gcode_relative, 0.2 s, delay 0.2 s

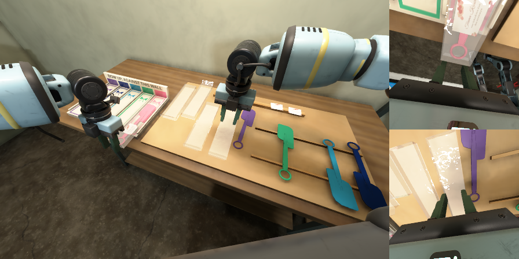R 559 -182 77, 1 0 -100, -49 -87 0, 34. L 527 228 36, -18 10 -98, -49 -87 0, 36. Base. Head -8 49. Camera 219 -11 434, 65 -9 -75, -14 -99 0

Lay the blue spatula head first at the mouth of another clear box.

T1 G91 G1 X-8.0 Y-14.4 Z0.1 A0.0 B0.0 C-7.0 S33.6
T2 G91 G1 X5.6 Y-2.7 Z0.0
